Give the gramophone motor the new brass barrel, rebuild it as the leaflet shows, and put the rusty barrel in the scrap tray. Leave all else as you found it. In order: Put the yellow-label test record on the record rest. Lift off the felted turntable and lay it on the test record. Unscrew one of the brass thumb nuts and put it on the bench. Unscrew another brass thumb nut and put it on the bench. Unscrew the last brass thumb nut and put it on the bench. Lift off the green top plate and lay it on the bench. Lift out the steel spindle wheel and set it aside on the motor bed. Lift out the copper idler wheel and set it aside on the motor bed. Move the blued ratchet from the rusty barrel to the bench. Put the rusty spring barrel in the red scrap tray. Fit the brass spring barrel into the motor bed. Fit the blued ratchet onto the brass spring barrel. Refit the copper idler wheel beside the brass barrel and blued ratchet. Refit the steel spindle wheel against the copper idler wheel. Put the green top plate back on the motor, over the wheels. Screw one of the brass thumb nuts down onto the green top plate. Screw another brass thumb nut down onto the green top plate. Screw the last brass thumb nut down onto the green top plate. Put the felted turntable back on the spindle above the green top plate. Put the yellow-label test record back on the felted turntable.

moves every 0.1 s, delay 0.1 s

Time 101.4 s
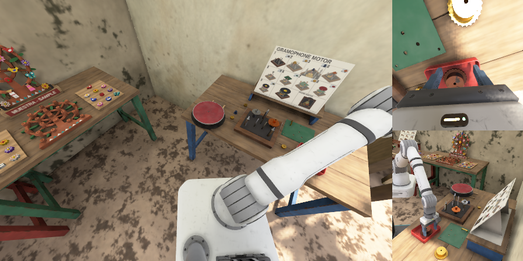C554 R681672342503600501564499423074e612559307

R545504523502511497500
R545504523502510497500
R544504522502510497500
R535503518502508498500
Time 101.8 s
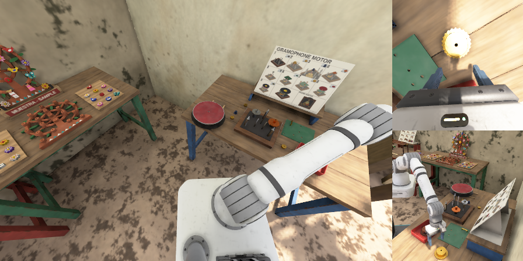C554 R700674351507600503552499414074e620577311

R524503513502505498500
R513501506501503499500
hold
hold
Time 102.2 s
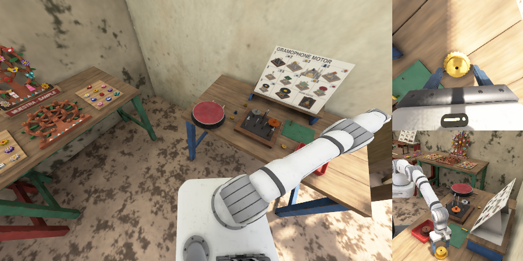C554 R711675357509600504544500410074e625594314

hold
R498511501
R497521502
R497521501
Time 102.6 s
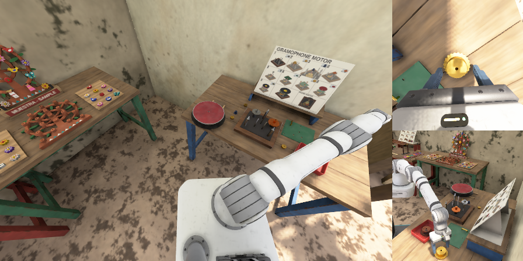C554 R711676357509599504544500410074e625595314

R499512500
hold
R501501500
hold
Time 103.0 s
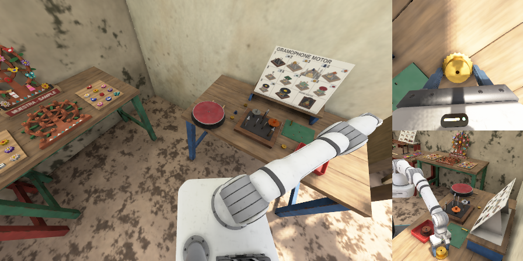C554 R710682357509600504544500410074e625598314

R500500500500500500460
R500500500500500500460
R500500500500500500460
R500500500500500500460
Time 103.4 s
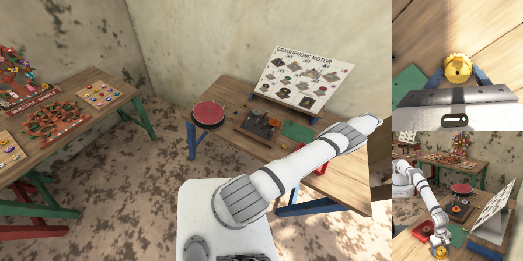C554 R710682358509600504544500410068e625598314

R500500500500500500460
R500500500500500500490
R498494500500500500490
R496482501500500500490
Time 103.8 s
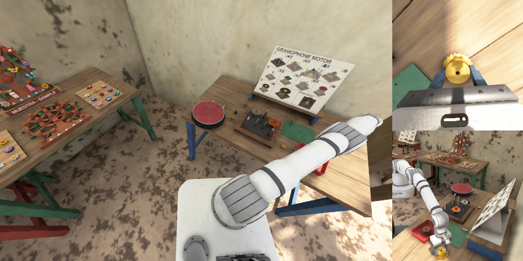C554 R710682358509600504544500410057e625598315

R486472504
R470471508
R456474512
R450477514
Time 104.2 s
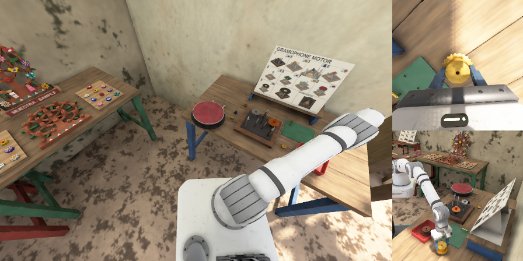C554 R706676358509599504543500410057e621585315

R450478513
R450479513
R450479514
R450479514
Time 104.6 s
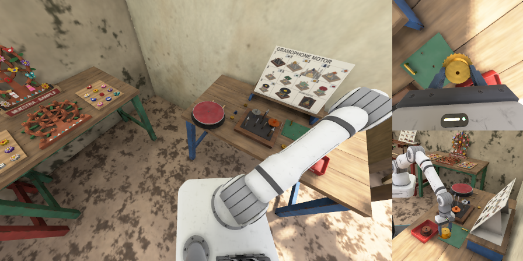C554 R686667364509599504544500410057e609563317

R450479513
R450479513
R450479514
R450479514500500500500
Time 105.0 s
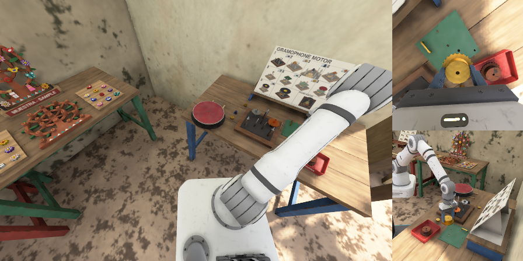C554 R665659369509599504544500410057e596549318

R450480514
R450480513
R450479513
R450479514
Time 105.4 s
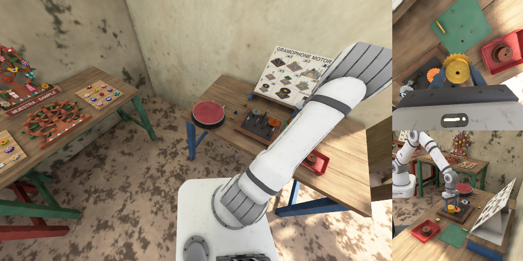C554 R644651375510599505544500410057e583538318

R450479514
R450480514
R451479514500499500500
R450479514
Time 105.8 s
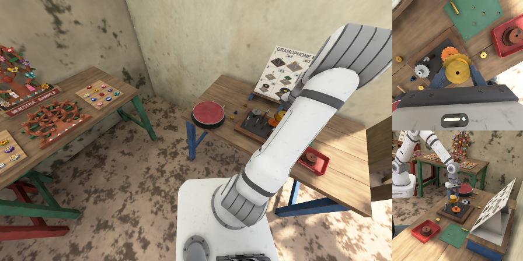C554 R621642381510599505544500410057e570531316

R453484513
R458492511
R469508508
R482526506
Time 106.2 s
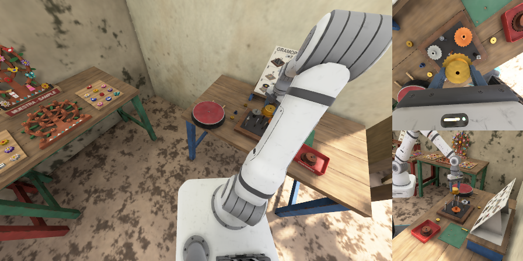C554 R604636386510599505544500410057e560526314

R493536502
R499533501
R500521500
R500509499
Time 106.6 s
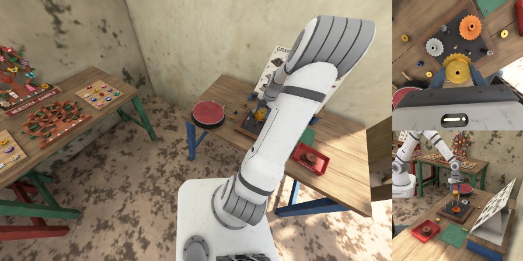C554 R597647387509599504544500410057e561530320

hold
hold
hold
hold
R500501501
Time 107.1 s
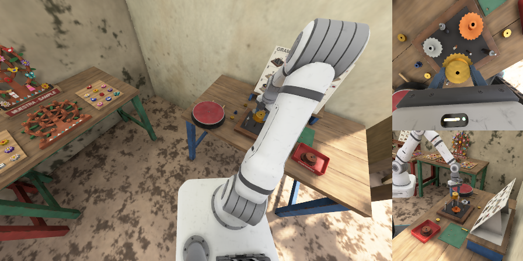C554 R597651387509599505544500410057e561531322

R501505501
R501509501
R501510500
R500507500
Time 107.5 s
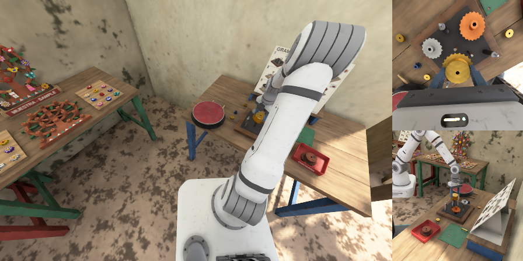C554 R597654388509599505544500410057e562532323

R501505500
hold
hold
hold
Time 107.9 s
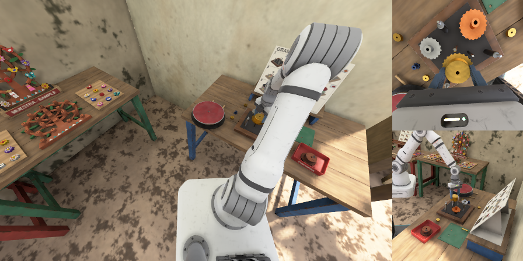C554 R597656388509599504544500410057e563533324

R501505500
R501512500
R501523500
R501530500
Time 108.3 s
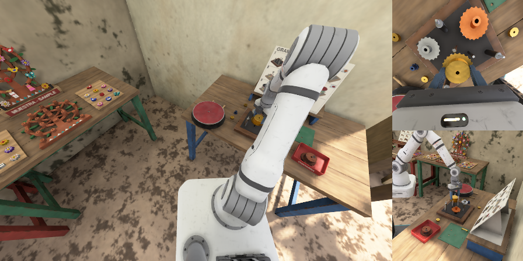C554 R597660388509599504544500410057e564534326

R501532500
R500527500
R500518500
R501510500
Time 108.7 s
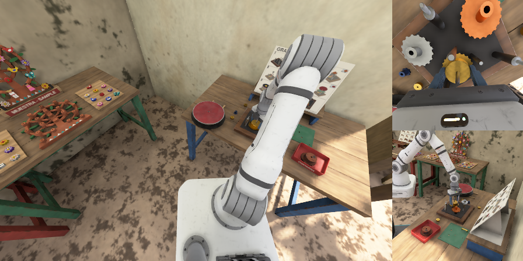C554 R597672388509599505544500410057e566540332

hold
hold
R501504500500500500513
hold
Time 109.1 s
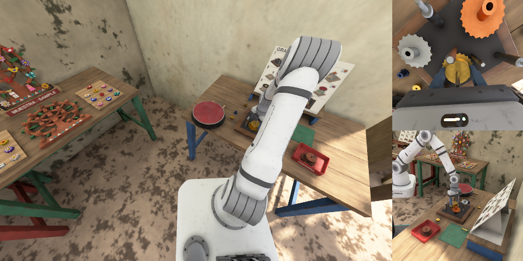C554 R597673388509599505544500410057e567541333

hold
R500502500
R499497499
R499490499
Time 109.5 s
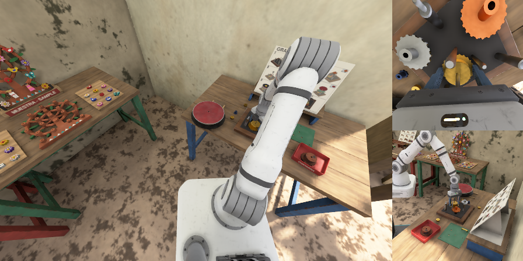C554 R597674388509599505544500410070e567542334

R500481500
R500467500
R499458500
R498458502
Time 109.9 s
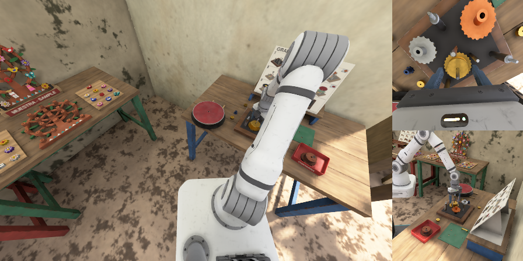C554 R597664388509599505544500410070e565538330

R495466507500500501464
R489483519499500502500
R482501530498500502500
R477515539498500502500
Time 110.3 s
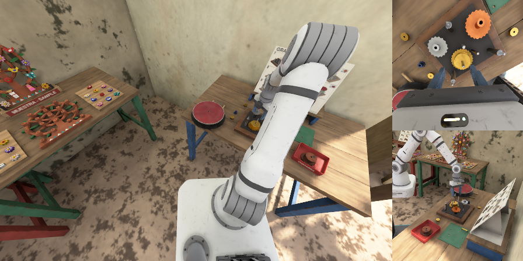C554 R594653393508600504544500410056e561533325

R475521542499500503500
R474523543499500504500
R473524543499500503500
R473525544499500503500
